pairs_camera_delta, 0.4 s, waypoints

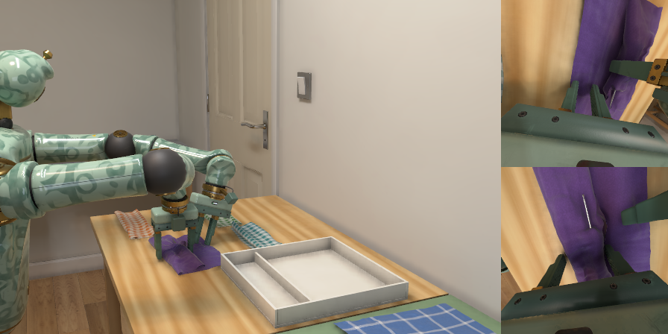R -196 219 1373, -4 95 31, 92 -9 39, 73. L -133 199 1451, -24 97 -1, -87 -22 -44, 23. Base. Camera 521, -1 -98 -21

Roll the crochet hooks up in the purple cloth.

R: position x=+0 y=+0 z=+0 | L: position x=+0 y=+2 z=+1 rotation rx=+0.0 ry=+0.0 rz=+0.1 grip=-5 | base forward=+0 left=+0 turn_left=+0.0
